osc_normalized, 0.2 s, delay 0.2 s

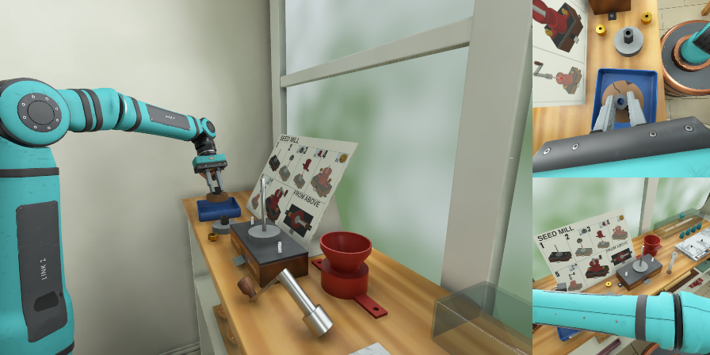R 515 319 89, 8 -49 -87, -98 -18 1, 22. Camera 328 -614 334, 36 91 -22, 93 -38 -3

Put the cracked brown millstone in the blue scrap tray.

[-0.002, -0.004, -0.001, 0.000, 0.000, 0.000, 0.82]
